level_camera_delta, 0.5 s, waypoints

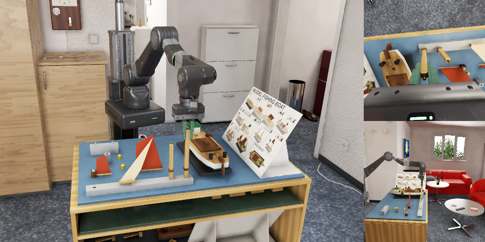R 33 503 1182, 0 100 0, -97 0 -25, 14. Base. Camera 713, 1 35 94, 100 -3 0

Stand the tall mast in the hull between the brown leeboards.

R500470504500499500487 B500500500
